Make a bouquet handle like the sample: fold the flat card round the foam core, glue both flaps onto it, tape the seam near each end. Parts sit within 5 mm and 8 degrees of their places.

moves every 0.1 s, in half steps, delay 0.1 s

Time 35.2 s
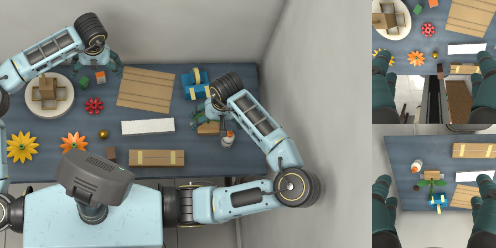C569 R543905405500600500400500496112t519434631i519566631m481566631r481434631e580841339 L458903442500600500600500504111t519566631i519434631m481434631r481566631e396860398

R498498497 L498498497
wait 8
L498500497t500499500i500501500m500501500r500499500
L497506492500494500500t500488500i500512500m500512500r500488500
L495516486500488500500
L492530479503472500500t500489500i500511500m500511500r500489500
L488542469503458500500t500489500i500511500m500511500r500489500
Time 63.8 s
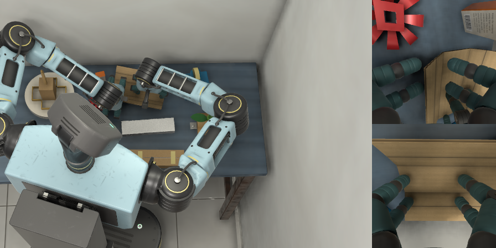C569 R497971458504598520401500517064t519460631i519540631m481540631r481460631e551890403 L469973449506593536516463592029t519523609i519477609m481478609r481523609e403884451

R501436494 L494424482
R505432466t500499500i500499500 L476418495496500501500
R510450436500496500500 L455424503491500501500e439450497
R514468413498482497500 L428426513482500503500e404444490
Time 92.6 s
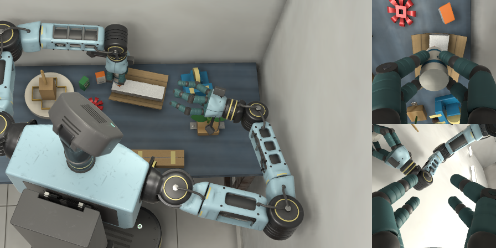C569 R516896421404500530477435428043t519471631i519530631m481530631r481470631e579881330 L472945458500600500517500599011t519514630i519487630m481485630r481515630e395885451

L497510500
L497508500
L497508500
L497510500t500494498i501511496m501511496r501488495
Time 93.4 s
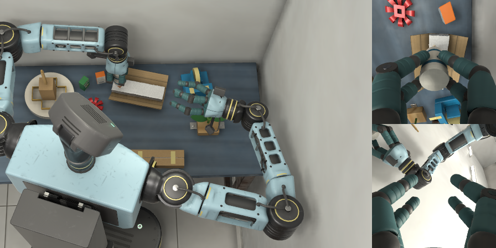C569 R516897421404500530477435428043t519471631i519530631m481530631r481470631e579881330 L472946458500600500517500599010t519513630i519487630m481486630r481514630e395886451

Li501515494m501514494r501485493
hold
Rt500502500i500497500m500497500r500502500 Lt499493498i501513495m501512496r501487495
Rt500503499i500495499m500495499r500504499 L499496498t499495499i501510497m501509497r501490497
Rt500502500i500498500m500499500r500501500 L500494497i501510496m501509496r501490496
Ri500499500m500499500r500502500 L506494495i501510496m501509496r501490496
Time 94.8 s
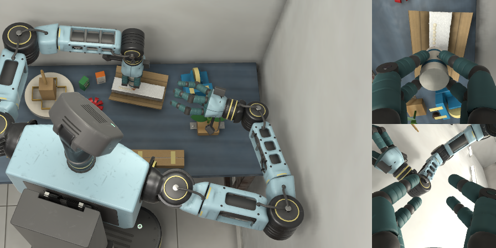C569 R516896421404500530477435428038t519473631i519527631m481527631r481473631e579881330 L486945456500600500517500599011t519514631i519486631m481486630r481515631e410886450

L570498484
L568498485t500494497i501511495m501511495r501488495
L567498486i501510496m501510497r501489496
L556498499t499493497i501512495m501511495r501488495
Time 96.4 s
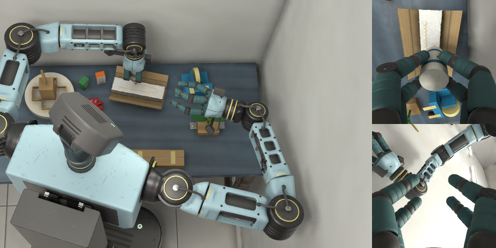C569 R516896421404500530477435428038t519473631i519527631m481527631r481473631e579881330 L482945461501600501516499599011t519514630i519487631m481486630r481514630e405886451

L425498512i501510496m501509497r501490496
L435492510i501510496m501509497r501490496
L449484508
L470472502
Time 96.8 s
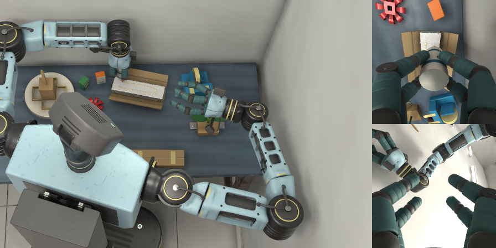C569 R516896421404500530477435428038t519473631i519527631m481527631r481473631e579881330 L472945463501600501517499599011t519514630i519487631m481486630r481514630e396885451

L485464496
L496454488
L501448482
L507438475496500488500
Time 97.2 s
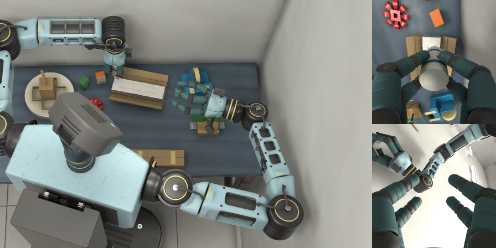C569 R516896421404500530477435428038t519473631i519527631m481527631r481473631e579881330 L470939462500600500516499599011t519514630i519487631m481486630r481514630e394883451

L511432467492500471500
L512434462484500455500
L509440459482500444500t500494498i501511495m501511496r501488495
L508448460480500438500t500493498i501513495m501512496r501487495
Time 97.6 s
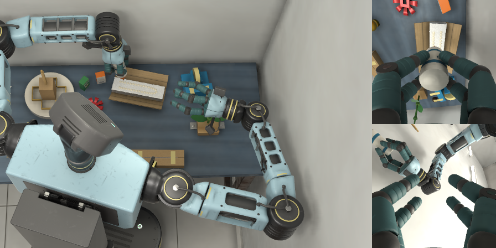C569 R516896421404500530478435428038t519473631i519527631m481527631r481473631e579881330 L473929457518598495517502599011t519514630i519487631m481486630r481514630e387882450

L509452461480500435500t500492497i501514494m501514494r501485494
L510458463479500434500i501514494m501514495r501485494
L509460464479500434500t499492497i501514494m501513495r501485494
L508464467479502434500i501515493m501513494r501485493
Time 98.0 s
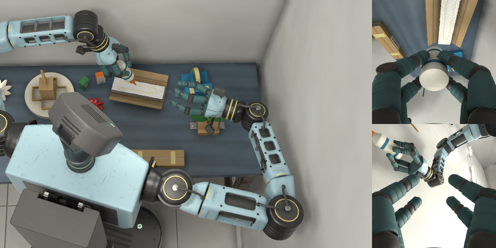C569 R516896421404500530477435428038t519473631i519527631m481527631r481473631e579881330 L476922451550586485518506598010t519514630i519487630m481486630r481514630e374887446

L508466470479502434500i501515493m501513494r501485493
L507466473478500432500i501514494m501513494r501485493
L507468473478500432500
L507468473479500434500i501514494m501513495r501485494
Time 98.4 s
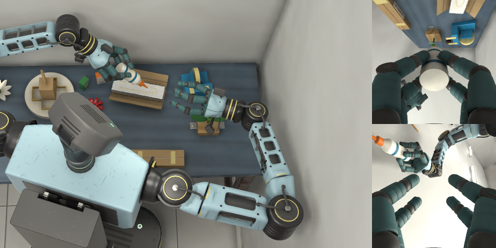C569 R516896421404500530477435428038t519473631i519527631m481527631r481473631e579881330 L478916446575562477522510597010t519514630i519487630m481486630r481514630e363894439

L507468473479500434500i501514494m501513495r501485494
L510466470479498434500i501514494m501513495r501485494
L512464469479498434500i501514494m501513494r501485493
L515456462480498435500i501514494m501513494r501485493
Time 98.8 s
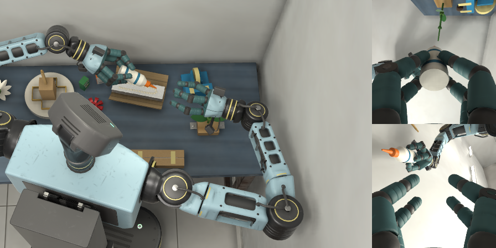C569 R516896421404500530477435428038t519473631i519527631m481527631r481473631e579881330 L480911442591530472526513596010t519514630i519487630m481486630r481514630e358902432

L520446453481498440500i501514494m501513494r501485493
L524436445486498453500i501514494m501513495r501485494
L529430437i501514494m501513495r501485494
R490498500 L531440443t499493498i501512495m501511496r501487495
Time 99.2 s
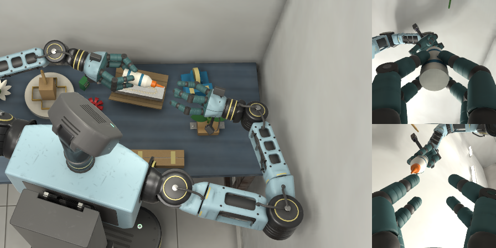C569 R516896421404500530477435428038t519473631i519527631m481527631r481473631e579881331 L483901435596503471528513595010t519514630i519487630m481486630r481514630e358910428

R478498504 L534460455t499495499i501509497m501509497r501490496
R463500510 L542480469i501509497m501509497r501490496
R449500515t500503500i500498500m500498500r500502500 L550492476t499495498i501510496m501509497r501490496
R449500515t500513500i500488500m500488500r500511500 L549496482i501511496m501510497r501489496
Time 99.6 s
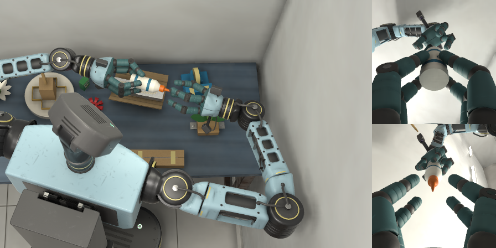C569 R511896422404500529478435428037t519474631i519527631m481526631r481473631e579880333 L490896429596500471528513595011t519514631i519486631m481486630r481514630e363909432

R454498511t500507500i500494500m500494500r500505500 L540498483t499493497i501512495m501511495r501488495
R469498505t500506500i500495500m500495500r500505500 L526498488t499492497i501514494m501513494r501486494
R481498501t500506500i500495500m500495500r500505500 Lt499495498i501511496m501510496r501489496
Li501510496m501509497r501490496
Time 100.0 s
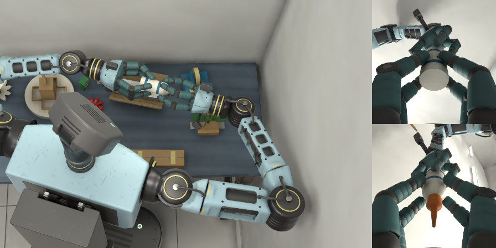C569 R506896424404500529478435428019t519483631i519519631m481519631r481481631e580880336 L495896427596500471529513595011t519514630i519487631m481486630r481514630e367909435

Rt499506500i500495500m500495500r500504500 L500500497i501510496m501509497r501490496
Rt499500499i500495500m500500499r500505500 Li501510496m501509497r501490496
Rt500503499i500497499m500496499r500502500 Li501510496m501509496r501490496
Rt500508497i500492497m500490497r500508497 Li501510496m501509496r501490496
Rt500512495i500486494m500484494r500514494 Li501510496m501509496r501490496
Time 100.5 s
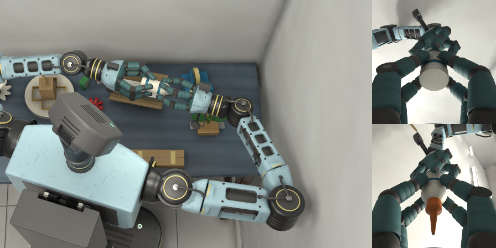C569 R506896424404500530477435428013t519486631i519515631m481517631r481484631e580880336 L496896427596500471529513595011t519514630i519487631m481486630r481514630e368909435

Rt500512495i500484493m500483493r500516493 Li501510496m501509497r501490496
Li501510496m501509497r501490496
Rt499508497i500489495m500487495r500510496 Li501510496m501509497r501490496
Rt499507497i500491496m500489496r500509496 Li501510496m501509497r501490496
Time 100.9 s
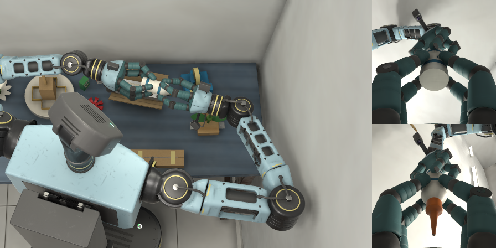C569 R506896424404500530477435428010t519488631i519514630m481515631r481485630e580880336 L496896427596500471529513595011t519514630i519487631m481486630r481514630e368909435

Li501510496m501509497r501490496
Li501510496m501509497r501490496
Li501510496m501509497r501490496
Li501510496m501509497r501490496
Li501509496m501508497r501491496
Lt500498500i501504499m501504499r501496499
Lt500501500i500499500m500499500r500501500
Lt500503500i500497500m500497500r500503500
Lt500504500i500496500m500495500r500504500
Lt500510500i500489500m500489500r500510500
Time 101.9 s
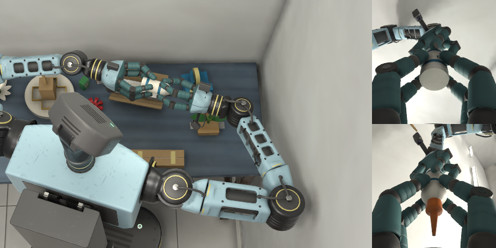C569 R506896424404500530477435428010t519488630i519514630m481515631r481485630e580880336 L496896427596500471529513595015t519516631i519484631m481484630r481517630e368909435

Lt500511500i500487500m500488500r500511500
Lt500508500i500492500m500493500r500508500
Lt500503500r500503500
R503500498 L493498500t500504500i500496500m500496500r500504500
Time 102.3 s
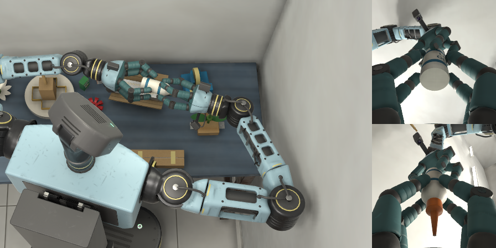C569 R506896424404500530477435428010t519488630i519514630m481515631r481485630e580880336 L496896427596500471529513595037t519527631i519473631m481473630r481527631e368909435

R511500495 L484498502
R523500491 L472498506
R537498486 L458500511t500503500i500497500m500497500r500503500
R551510482497500492500 L455512520502500506500t500509500i500490500m500490500r500510500
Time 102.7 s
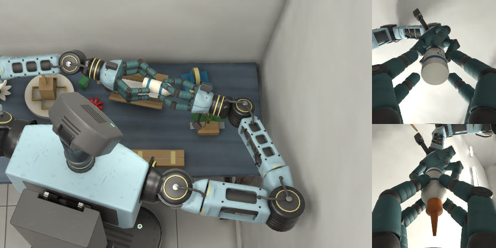C569 R508897424404500530477435428010t519488630i519514630m481515631r481485630e580880334 L493896428596501471528513595043t519530631i519470631m481470630r481530631e365909434

R563526481494500482500 L460530529505500516500i500491500m500491500
R576544482491500467500i500489496m500488495r500511496 L467550539510502530500m500493500
R583558482486500453500t499509497i500487495m500486494r500513495 L470562547515502544500
R586564482482500444500t499510496i500486494m500484493r500514494 L470568551517500554500
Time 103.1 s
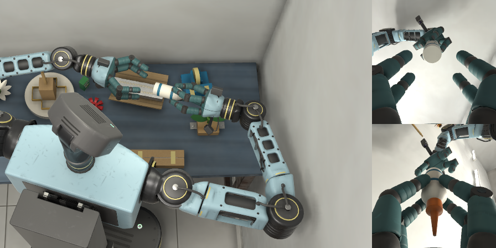C569 R518901421405510530471435430010t519488630i519514630m481515631r481485630e579881330 L487901432595510471528513595060t519539631i519462631m481462630r481538631e361905433

R583566482480500438500 L470568551521500559500
R577564484480500435500i500486494 L471564548520500562500
R573562484479500434500 L472562547520500562500
R569560487479500434500 L475558543521500564500
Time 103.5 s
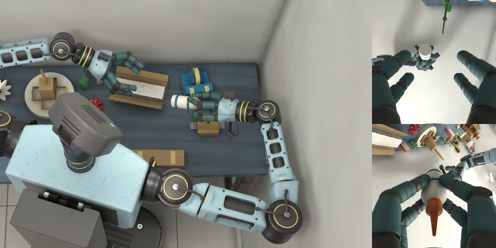C569 R530912418413541527452441436009t519488630i519514630m481515630r481486630e578880327 L483912440587540473525512596061t519539631i519461631m481461630r481539631e361896437

R568560488478500432500 L476558542521498564500e540448538
R563560489479500431500 L478556541521498564500e547456538
R561562488479500431500 L479556540521500564500e555456539
R558566488479500431500 L478556538521500564500e564462537
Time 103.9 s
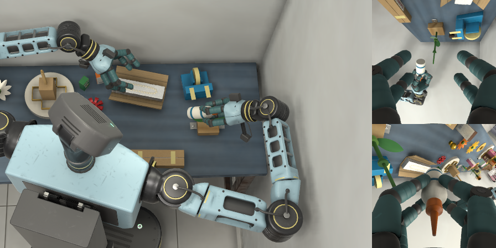C569 R541922416433571520433454442009t519488630i519514630m481515630r481486630e578880329 L480922446570568478521509597061t519539631i519461631m481461630r481539631e368889442

R556568489481500432500 L480558537521500564500
R555574490481500432500 L480562537523500562500
R552580490481500432500 L480566537523500562500
R547592490480500435500 L480570537522500561500
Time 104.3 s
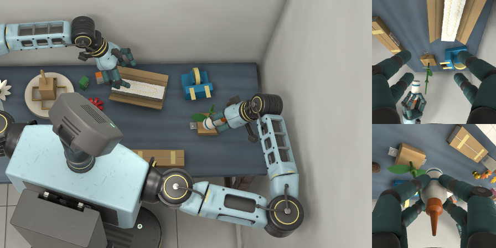C569 R551933415461591512421473445009t519488630i519514630m481515630r481486630e579879333 L476932453543589487519505598061t519539631i519461631m481461630r481539631e378885447

R543600491481498437500 L480574537519500560500
R533598494483498446500e510500555 L482576533517500554500
R521584495488498457500e509500550 L486574528515502548500
R509568499493500473500e507500540 L488562521513502535500
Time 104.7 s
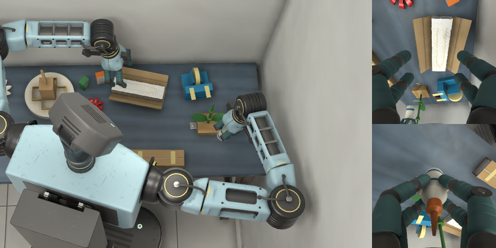C569 R558948413491600502416493447009t519488630i519514630m481515630r481486630e581879340 L473943459514599496518502598061t519539631i519461631m481461630r481539631e391883450

R500556497t499509497i500487495m500485494r500513495e502504530 L491548511510502525500
R499546498t499506498i500491497m500489496r500509497e504502522 L495530504
R498534497
R499524498
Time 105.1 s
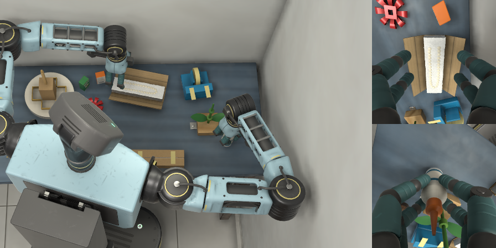C569 R559958413499600500415499447010t519488631i519514630m481515631r481485630e581880344 L472951461501600500519500598061t519539631i519461631m481461630r481539631e396884451

R496516498i500491497m500490496 L497502500
Rt500503499i500496498m500495498r500504498
R497504500t500499500i500501500m500501500r500499500
Rt500497500i500503500m500502500r500497500
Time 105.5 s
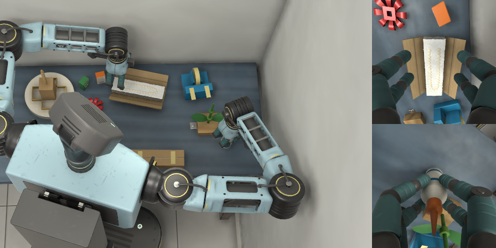C569 R559960413499600500415499447011t519488631i519515631m481516631r481485630e581880344 L472951461500600501519499598061t519539631i519461631m481461630r481539631e396885451

Rt500495500i500504500m500504500r500495500
R499500498t499485500i500513500m500513500r500486500 L499500498
Rt499483500i500515500m500515500r500485501
Rt499490500i500509500m500509500r500492501
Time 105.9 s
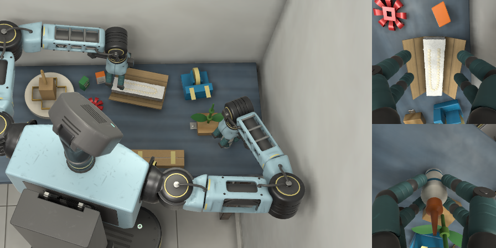C569 R559961413499600500415499447029t519477631i519522631m481523631r481476631e581880344 L472952461500600501519499598061t519539631i519461631m481461630r481539631e396885451

Rt500498500i500503500m500502500r500498500
Rr500501500
hold
hold
R499486498t500498500i500502500m500502500r500499500
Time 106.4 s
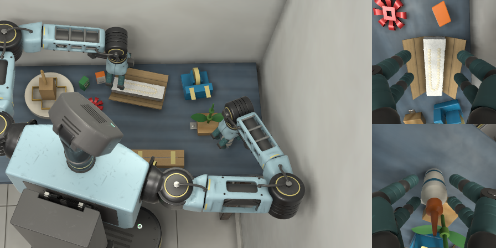C569 R559960413499600500415499447040t519472631i519528631m481528631r481472631e581880344 L472952461500600501519499598061t519539631i519461631m481461630r481539631e396885451

R499470498500498497500
R499446498
R499424498r500499500
R499406498500500500500
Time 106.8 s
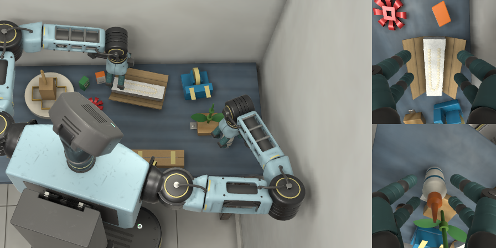C569 R559954413500600500416500446044t519470631i519530631m481530631r481471631e581879342 L472952461500600501519499598061t519539631i519461631m481461630r481539631e396885451

R497396500t500494500i500506500m500506500r500493500
R496392501500496500500t500482500i500518500m500518500r500482500
R492390503500490500500t500472500i500529500m500529500r500471500
R481380509500482500500t500474500i500528500m500528500r500472500
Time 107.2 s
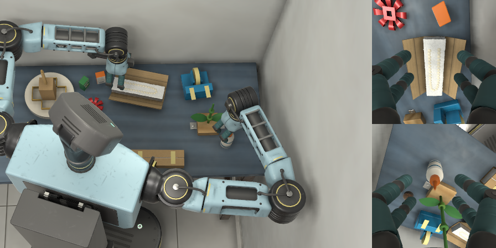C569 R559939413500600501416501445076t519453632i519545632m481545632r481455632e581878340 L472952461500600501519499598061t519539631i519461631m481461630r481539631e396885451

R468372521498476501500t500484500i500521499m500521499r500478499
R441384541498470501500t500490499r500488499
R413410561498464501500e497452601
R392456576499460498500i500502500e491452620
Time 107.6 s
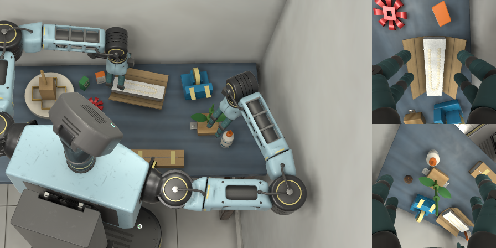C569 R553921418500600500425500434112t519435631i519565631m481566631r481434631e581873347 L472952461500600501519499598061t519539631i519461631m481461630r481539631e396885451

R381500584500458500500
R381538584500456500500
R381562581501456502500
R386580578501454502500
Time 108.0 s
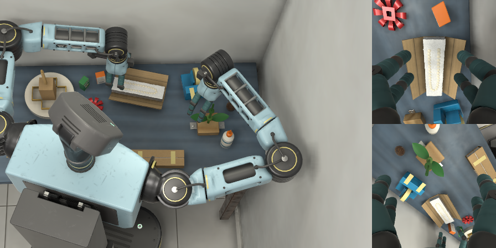C569 R535923431501600499441500419112t519434631i519566631m481566631r481434631e577868367 L472952461500600501519499598061t519539631i519461631m481461630r481539631e396885451

R389592575503456500500
R392600573503456500500e441524617
R396604571503458500500
R399606568503462500500
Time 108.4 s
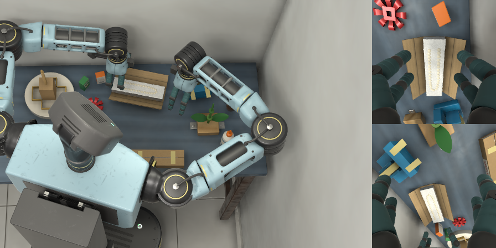C569 R519937443501600499461500408112t519434631i519566631m481566631r481434631e569871386 L472952461500600501519499598061t519539631i519461631m481461630r481539631e396885451

R404606565503464500500
R416598558503472500500
R428588547501478502500
R449566535504484502500
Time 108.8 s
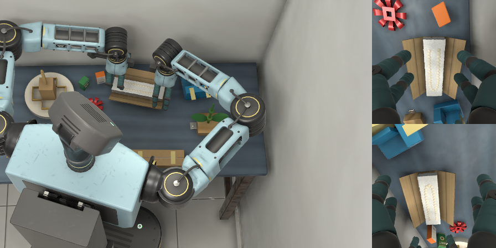C569 R506952452501600499477499403112t519434631i519566631m481566631r481434631e557878399 L471952461500600501519499598061t519539631i519461631m481461630r481539631e396885451

R463546524
R479526512
hold
hold
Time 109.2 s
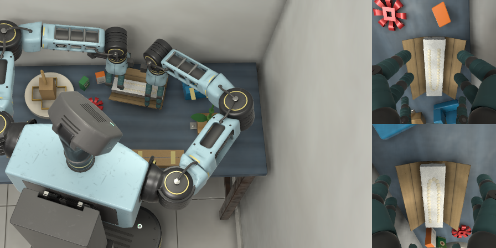C569 R502958455500600500481501402112t519434631i519566631m481566631r481434631e553881403 L471952461500600501519499598061t519539631i519461631m481461630r481539631e396885451

R499502498500500500500
hold
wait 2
Rt500495498i500505498m500505498r500495498
Rt500486493i500514493m500514493r500486493
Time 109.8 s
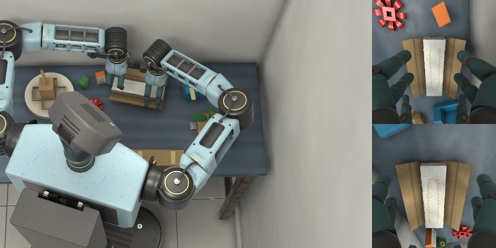C569 R502959455500600500481500402112t519434631i519566631m481566631r481434631e553881403 L471952461500600501519499598061t519539631i519461631m481461630r481539631e396885451

Rt500478486i500523486m500523486r500477486
Rt500478485i500523484m500523484r500477484
Rt500485489m500517488
Rt500493494
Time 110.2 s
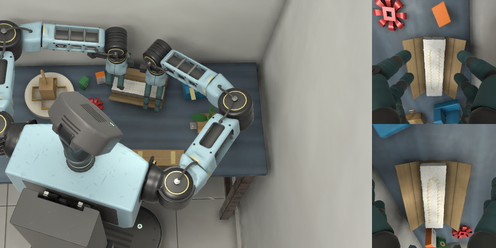C569 R502959455500600500481500402112t519410616i519589618m481588618r481411618e553881403 L471952461500600501519499598061t519539631i519461631m481461630r481539631e396885451

hold
Ri500502498r500498498
R499500498t500506504i500494504m500494504r500506504
R499510498t500506504m500494504
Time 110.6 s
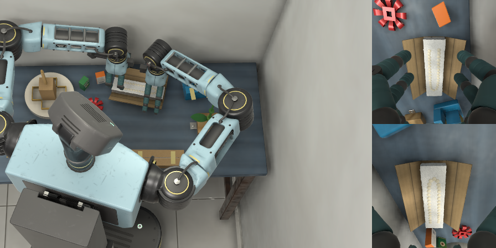C569 R502959455500600500481500402112t519408614i519593614m481595613r481407614e553881403 L471952461500600501519499598061t519539631i519461631m481461630r481539631e396885451

R497524500t500506504i500494504r500506504
R497542500t500504503i500495503m500496503r500505503
R496556501t500501501i500499501m500499501r500501501
R497560500t500504503i500493505m500494505r500507505
